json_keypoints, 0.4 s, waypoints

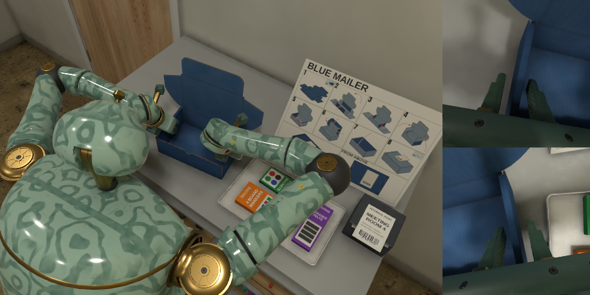R 540 -92 837, 46 1 -89, 2 -100 0, 32. L 531 134 834, 48 1 -87, 3 -100 0, 32. Base. Camera -46 -354 1701, 54 28 -80, 48 -88 2
{"right": {"points": [484.5, -93.4, 943.2, 539.1, -66.2, 836.6, 540.3, -118.5, 836.7]}, "left": {"points": [472.6, 133.0, 939.3, 531.4, 108.1, 834.4, 530.1, 160.2, 834.3]}, "base": [0.0, 0.0, 0.000]}

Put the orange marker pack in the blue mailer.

{"right": {"points": [492.8, -111.2, 1014.4, 533.1, -67.8, 900.4, 516.0, -157.7, 897.0]}, "left": {"points": [489.9, 144.8, 1023.9, 532.0, 118.6, 911.6, 527.2, 170.5, 909.8]}, "base": [-0.1, -0.2, 0.000]}
